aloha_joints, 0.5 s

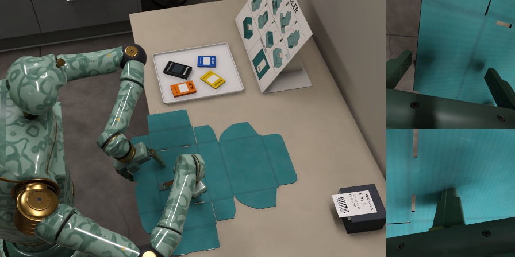R joints 82 35 -71 101 111 -102 69, 530 -102 17, 3 27 -96, -42 88 23, 0. L joints 105 9 -107 125 93 -107 65, 406 4 3, 43 1 -90, 90 0 43, 110. Torso joints 213. Base. Camera 387 -1004 1483, 11 61 -79, 98 -20 -2
[1.837, 0.152, -1.873, 2.188, 1.623, -1.871, 1.136, 1.00, 1.440, 0.605, -1.239, 1.759, 1.935, -1.776, 1.206, 0.00, 0.213, 0.000, 0.000, 0.000]

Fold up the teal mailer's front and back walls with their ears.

[1.885, 0.173, -1.837, 2.189, 1.674, -1.866, 1.101, 0.70, 1.434, 0.605, -1.239, 1.757, 1.927, -1.773, 1.199, 0.00, 0.213, 0.000, 0.000, 0.000]
